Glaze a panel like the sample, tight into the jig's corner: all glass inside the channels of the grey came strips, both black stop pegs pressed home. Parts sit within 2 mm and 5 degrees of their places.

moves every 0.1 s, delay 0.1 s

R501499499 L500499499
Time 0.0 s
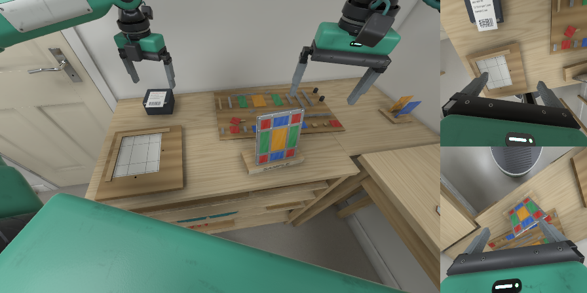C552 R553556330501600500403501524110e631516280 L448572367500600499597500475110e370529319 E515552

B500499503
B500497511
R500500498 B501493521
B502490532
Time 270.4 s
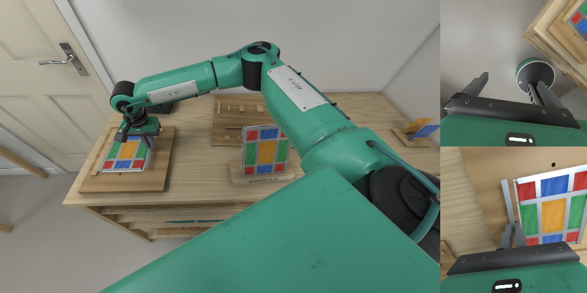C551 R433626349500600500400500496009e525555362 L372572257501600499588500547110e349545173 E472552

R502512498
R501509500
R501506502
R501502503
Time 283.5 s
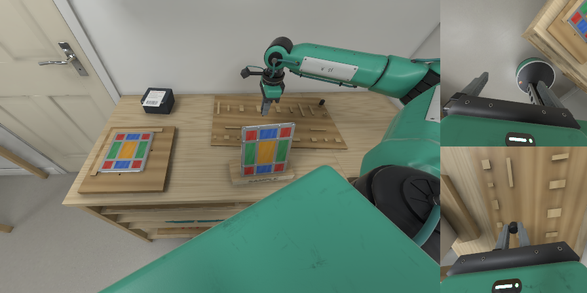C551 R538609380501600500497500600019e621554338 L372572258501600499588500547110e348546173 E472552

R446499483e461495530
R447499483e461497528
R447499484500499501500e456499527
R446500484e455497525
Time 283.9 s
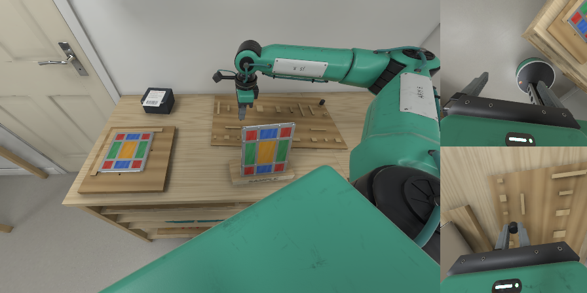C551 R516609373501600500497500600019e606552350 L372572258501600499588500547110e348546173 E472552

R446499484e452498523 Le500498501
R446499484e451500521
R446499484e449498518
R447500483 Le500499501
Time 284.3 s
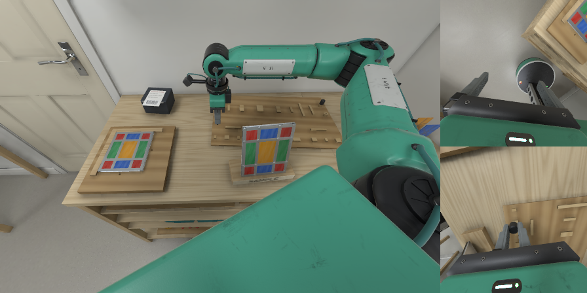C551 R493609366501600500496500600019e586552360 L372571258501600499588500547110e348545173 E472552

R447498484e446499512
R447498484
R448502484
R447500484
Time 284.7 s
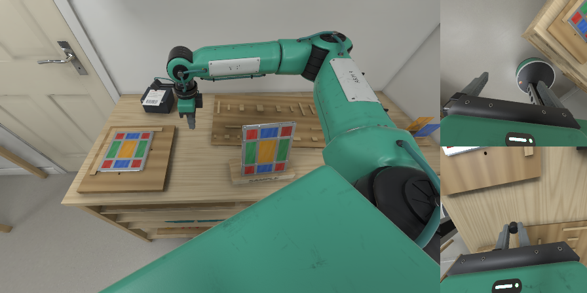C551 R470607360501600500496500600019e564549365 L372570257501600499588500547110e348545173 E472552

R448503484
R450510485
R453517486
R462522488
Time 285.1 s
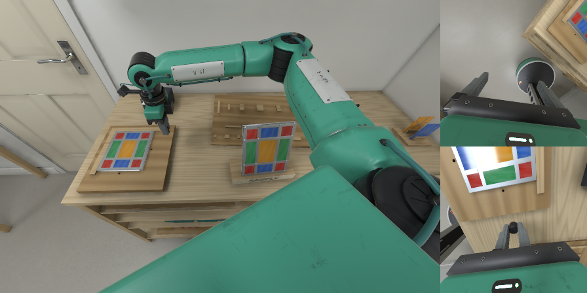C551 R448609353501600500496500600019e541551365 L372570257501600499588500547110e349545173 E472552

R471521491
R481516494
R489510496
R496504498
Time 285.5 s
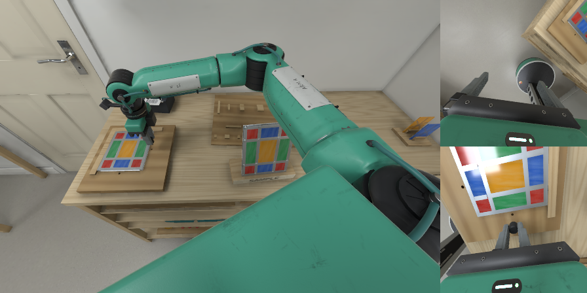C551 R435618349501600500496500600019e527556362 L372570257501600499588500547110e349545173 E472552

hold
hold
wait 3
R503499501
hold
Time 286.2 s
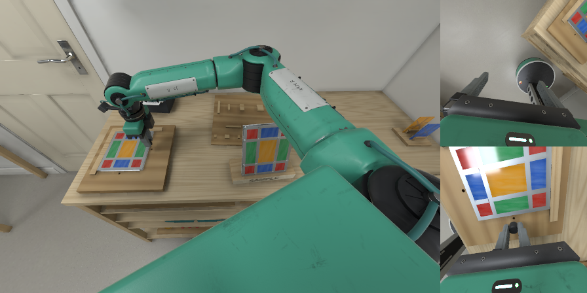C551 R433619349500600500496500600019e526556362 L372570257501600499588500547110e349545173 E472552

hold
hold
R499505499
R497510499
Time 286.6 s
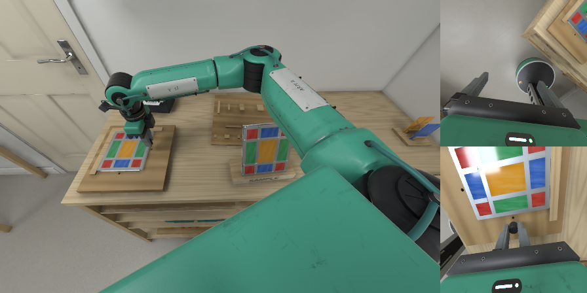C551 R433620349500600500496500600019e526557362 L372570257501600499588500547110e349545173 E472552

R497511499
R499508499
R501507499
R502506499
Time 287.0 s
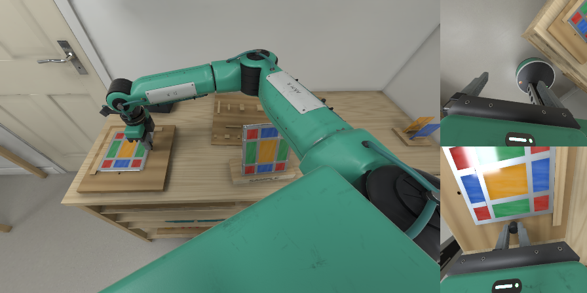C551 R432623349500600500496500600019e525559362 L372570257501600499588500547110e349545173 E472552

R501505500
R501507499
R501508499
R501508498
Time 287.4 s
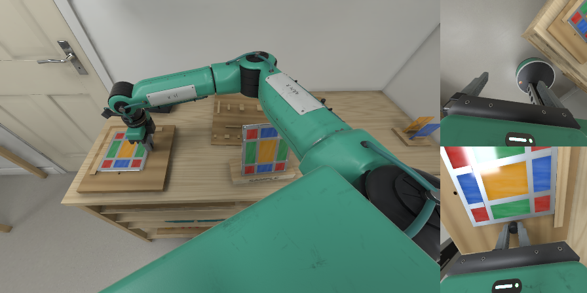C551 R432626349500600501496500600019e524560362 L372570257501600499588500547110e348545173 E472552

R501509498
R501510499
R501509499
hold
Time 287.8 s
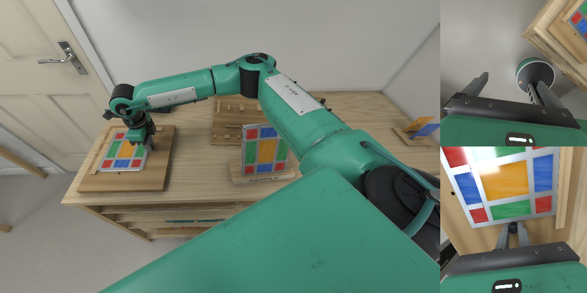C551 R432627349500600500496500600019e524561362 L372570258501600499588500547110e348545173 E472552

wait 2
R501504499
R501502498
R501500498
R501498498
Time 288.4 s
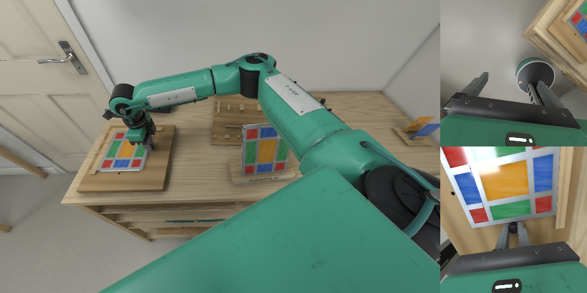C551 R432627349501600500496500600019e524561361 L372570258501600499588500547110e348545173 E472552

hold
hold
R501498499500500501514
hold
hold
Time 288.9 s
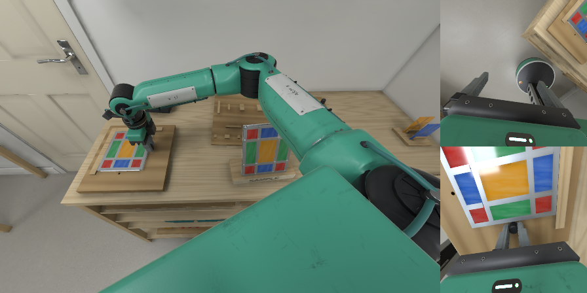C552 R432627349500600501496499600020e525561361 L372570257501600499588500547110e349545173 E472552

hold
hold
hold
hold
R502487499
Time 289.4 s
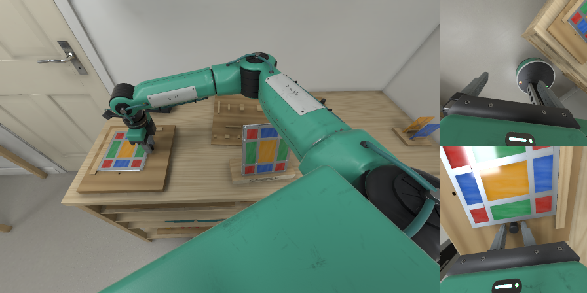C551 R432627349500600500496500600033e525561362 L372570257501600499588500547110e349545173 E472552

R502476499
R505470501
R512473503
R524480508
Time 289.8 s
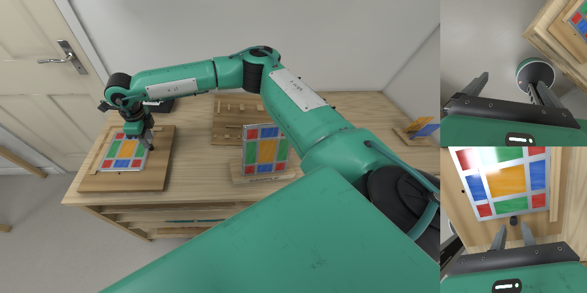C551 R433618349500600501496499600033e526557362 L372570257501600499588500547110e349545173 E472552

R535487513
R546491517
R552492519
R555495519
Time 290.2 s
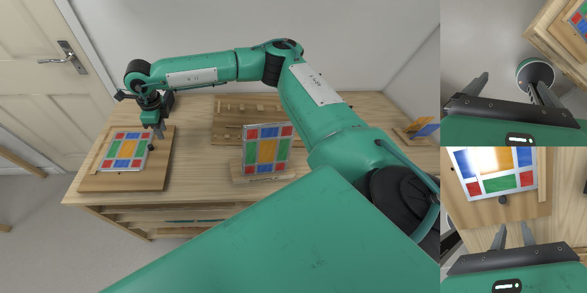C551 R449612355500600501496499600033e539553365 L372570257501600499588500547110e349545173 E472552

R555497519
R555499520e553497497
R555500520
R556499520
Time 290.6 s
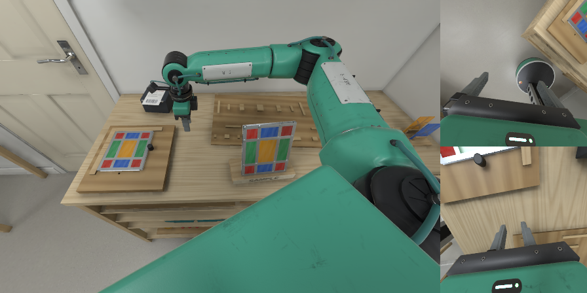C551 R471611364499600501496499600033e562552365 L372570257501600499588500547110e348545173 E472552

R556499520
R555500520
R555500520
R555499519
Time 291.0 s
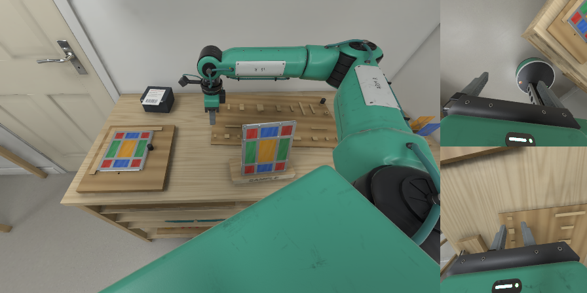C551 R493611372499600500496500600033e584553360 L372570257501600499588500547110e348545173 E472552

R555499519e542499480
R555500520e538497479
R555500520
R555500519
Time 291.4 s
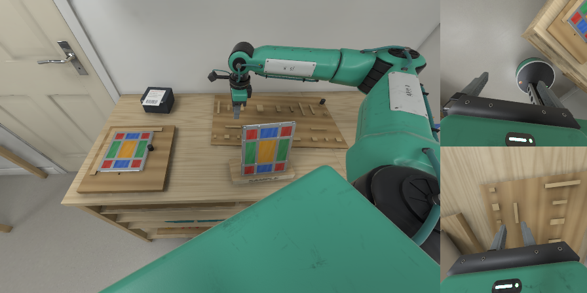C551 R516612381499600500496500600033e603553352 L372570257501600499588500547110e348545173 E472552

R555498520
R555499520
R555499519
R555499519
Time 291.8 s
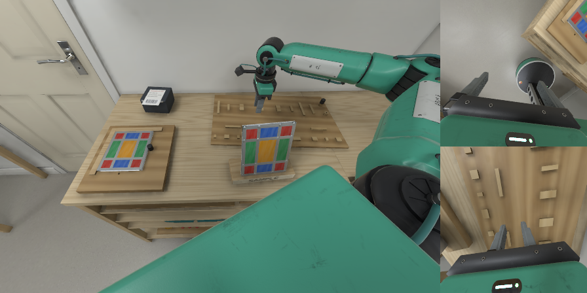C551 R539612390499600500496500600033e617554341 L372570258501600499588500547110e348545173 E472552

R555499519
R554500519500500499500
R554499520
R554499520
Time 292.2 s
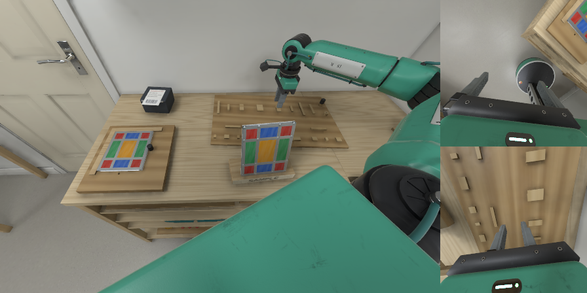C551 R561612398499600500496500600033e627555332 L372570258501600499588500547110e348545173 E472552

R555499519
R554499519
R554499519
R554499519
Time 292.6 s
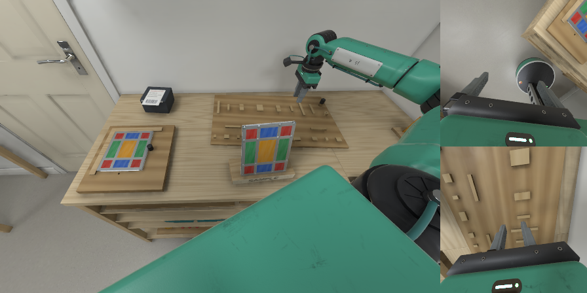C551 R584612407499600500496500600033e631555327 L372570258501600499588500547110e348545173 E472552

R555500519
R553503519
R551505518e496497505 Le500500501
R545507516
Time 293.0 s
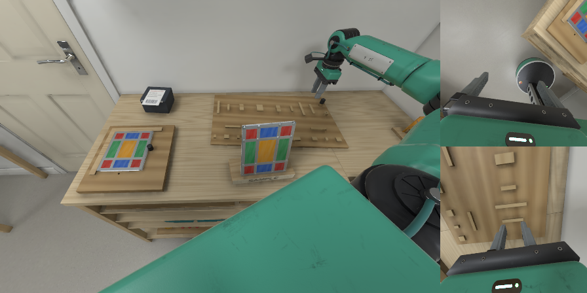C551 R609613417499600499496501600033e632555326 L371570258501600499588500547110e348545173 E472552

R537506514
R526506508
R516503505
R507501502
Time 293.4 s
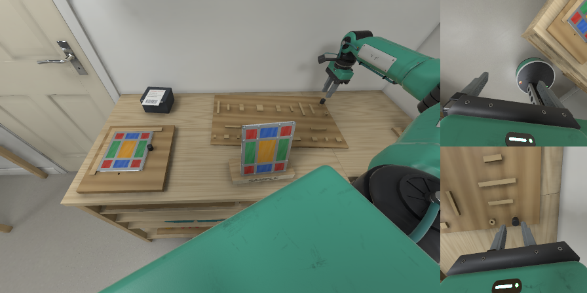C552 R621616421499600500496500600033e630555328 L371570258501600499588500547110e348545173 E472552

hold
hold
hold
hold
hold
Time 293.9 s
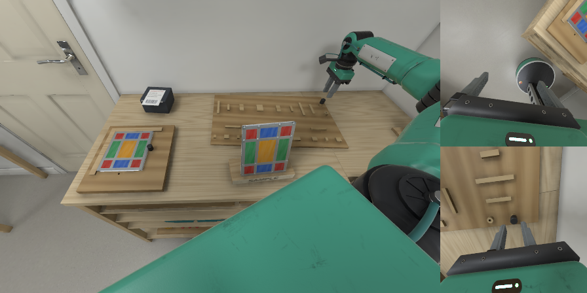C551 R622616422499600500496500600033e630555328 L371570258501600499588500547110e348545173 E472552

R498498498
hold
hold
hold
R500507499
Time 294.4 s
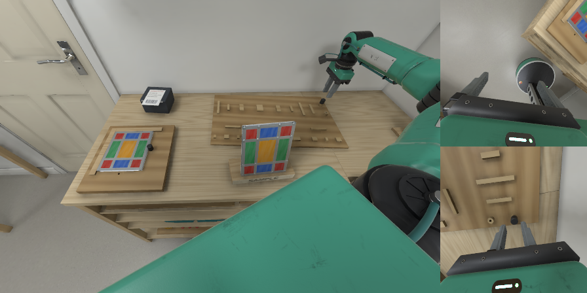C551 R621616421499600500496500600033e630555328 L371570258501600499588500547110e348545173 E472552

R500515500
R500519500500501499500
R500518500
R500515499
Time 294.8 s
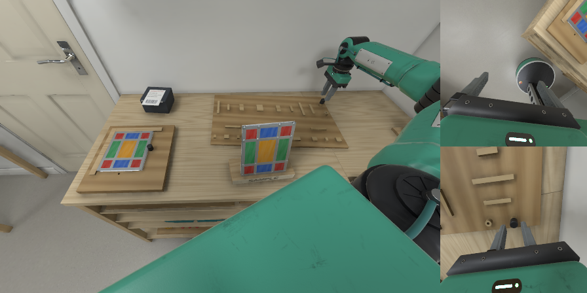C552 R621623422500600500497500600033e629557329 L371570258501600499588500547110e348545173 E472552

R500511498
R500505498
R500501499
hold
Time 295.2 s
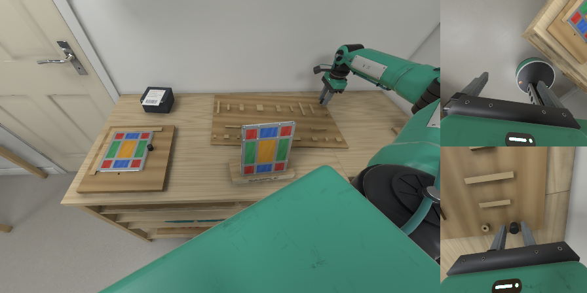C551 R621627422500600500497500600033e629557329 L372570258501600499588500547110e348545173 E472552

hold
R500498499500499500468
hold
hold
hold
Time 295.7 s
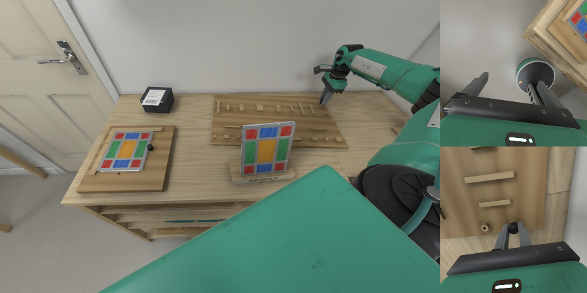C551 R622627422500600500496500600019e629557329 L371570258501600499588500547110e348545173 E472552

hold
hold
R500488499
R498477498
R493470496
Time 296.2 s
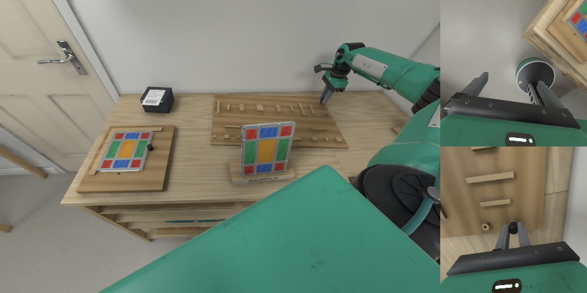C552 R622624422500600500496500600019e629557329 L371570258501600499588500547110e348545173 E472552

R486470492
R474471487
R464472483
R456478479
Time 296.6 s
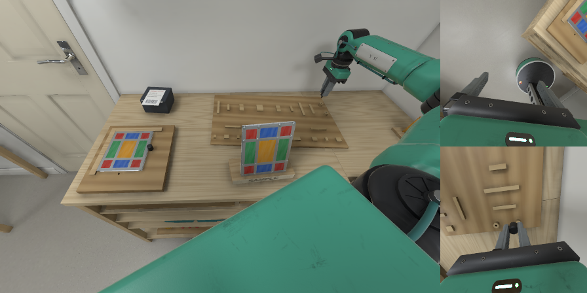C551 R614612418500600500496500600019e631555326 L371570258501600499588500547110e348545173 E472552

R452485477
R449493475
R448497475
R448499475
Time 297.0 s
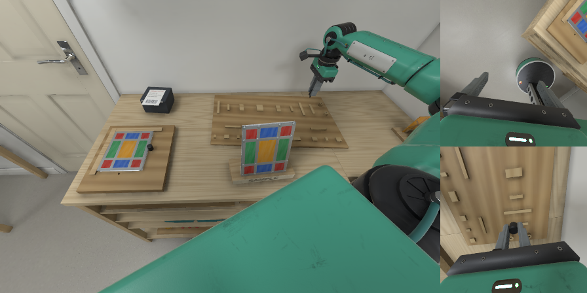C551 R594607409501600500496500600019e633555324 L371570258501600499588500547110e348545173 E472552

R448499475500500501500
R448499475
R448500475e492496511 Le500501501
R448500475
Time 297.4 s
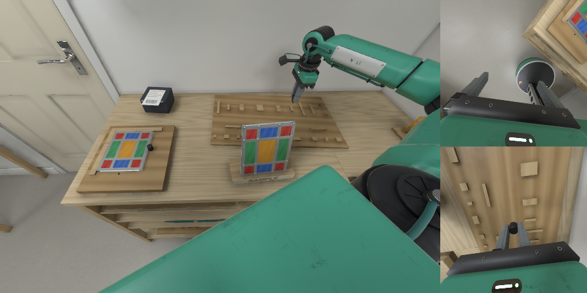C551 R572607398501600501496499600019e632555325 L372570258501600499588500547110e348545173 E472552

R448498476
R449500475
R449499475
R448499475
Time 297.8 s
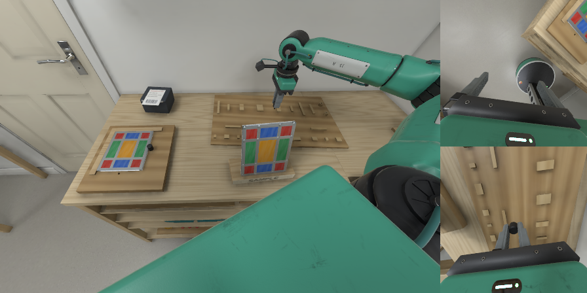C551 R548607387501600501496499600019e625554334 L372570258501600499588500547110e348545173 E472552

R448499475
R449499476e474495524
R450499476500500501500
R450499476
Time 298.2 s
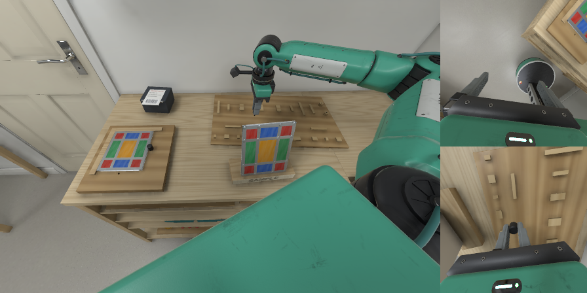C551 R530607378501600500496500600019e618553341 L372570258501600499588500547110e348545173 E472552

R449500475
R449499476
R449499476e456497525
R449499475e456496523
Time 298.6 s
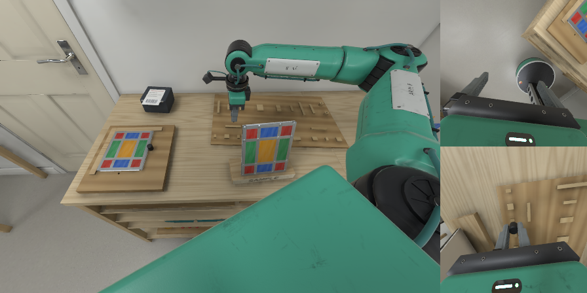C551 R508607368501600501496500600019e603552352 L372570258501600499588500547110e348545173 E472552

R449499475e453496521
R449499475 Le500498501
R450499476
R450499476
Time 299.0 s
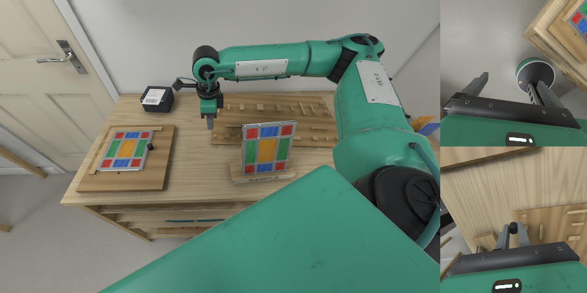C552 R487607358501600500496500600019e583550361 L372570257501600499588500547110e348545173 E472552

R450500476
R450499476
R450499475
R450499475
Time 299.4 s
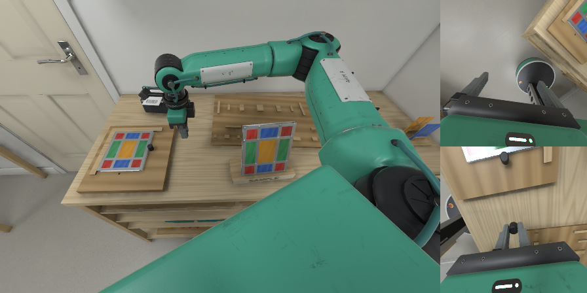C551 R466607348501600501496500600019e560550365 L372570257501600499588500547110e348545173 E472552

R450499476500500501500
R451499476
R451499476
R451500476500500501500
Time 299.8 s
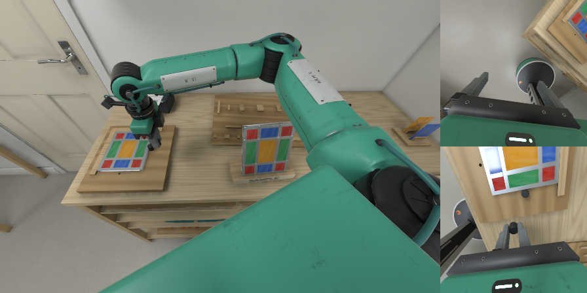C551 R444607337501600500496500600019e537550364 L372570257501600499588500547110e348545173 E472552

R451503476e448502485
R453510477e451505483
R456517479e453510481
R464522483e463513483
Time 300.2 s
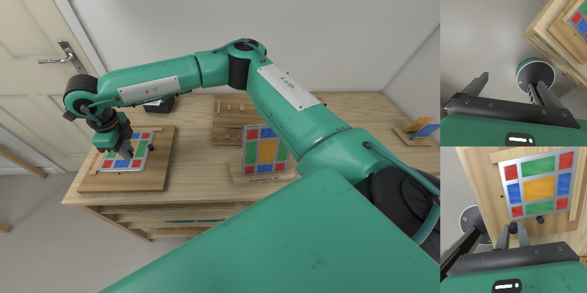C551 R421612327501600500496500600019e510553356 L372571257501600499588500547110e349545173 E472552

R473522487
R482516491
R490510494
R496504498
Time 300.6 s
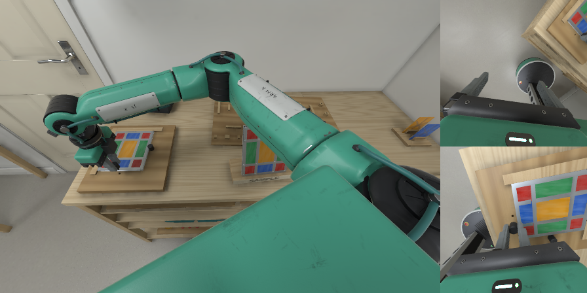C551 R412619322500600500496500600019e501556352 L372570258501600499588500547110e349545173 E472552

hold
hold
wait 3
R503499500
hold
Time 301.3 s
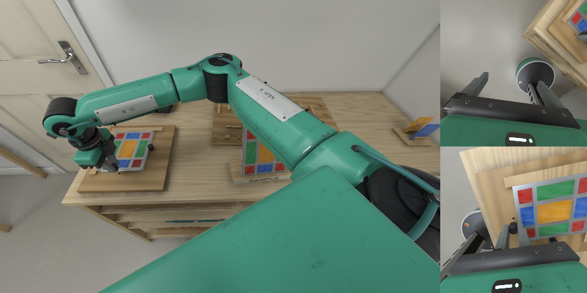C551 R412619322500600500496500600019e501557351 L372570258501600499588500547110e349545173 E472552

hold
hold
R499505499
R498511499
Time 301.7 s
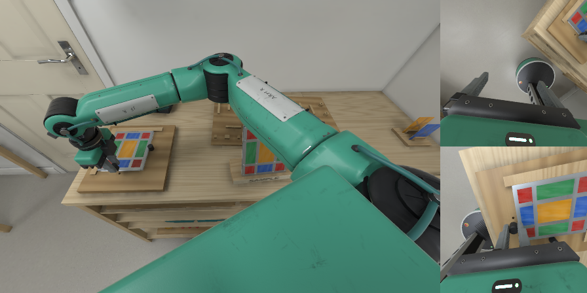C551 R412619322500600500496500600019e501557352 L372570258501600499588500547110e349545173 E472552

R498512499
R499508500
R501506500
R502505500
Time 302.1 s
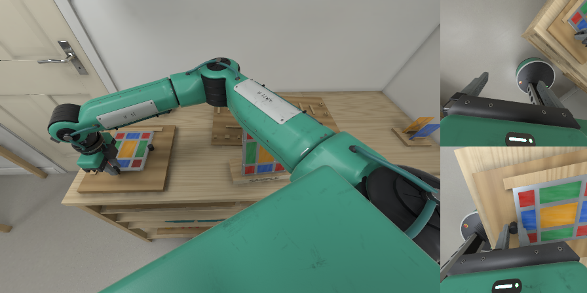C551 R411624322500600500496500600019e500559351 L372571258501600499588500547110e349545173 E472552

R502506500
R502507499
R502507499
R502508499
